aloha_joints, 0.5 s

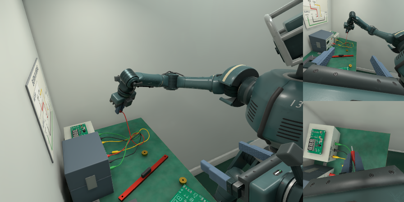R joints 75 58 -58 89 -128 108 83, 528 -456 178, 19 -43 -88, -91 -42 1, 10. L joints 40 37 -13 117 -70 72 -29, 408 87 299, 6 -98 -21, -100 -7 3, 110. Torso joints 382. Base. Camera 681 299 586, -36 -83 -43, -91 40 -2
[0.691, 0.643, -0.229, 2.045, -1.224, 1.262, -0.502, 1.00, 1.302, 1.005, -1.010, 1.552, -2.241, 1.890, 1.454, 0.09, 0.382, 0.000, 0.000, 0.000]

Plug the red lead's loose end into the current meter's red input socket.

[0.691, 0.643, -0.229, 2.045, -1.224, 1.262, -0.502, 1.00, 1.369, 0.981, -1.001, 1.657, -2.208, 1.836, 1.200, 0.00, 0.382, 0.000, 0.000, 0.000]
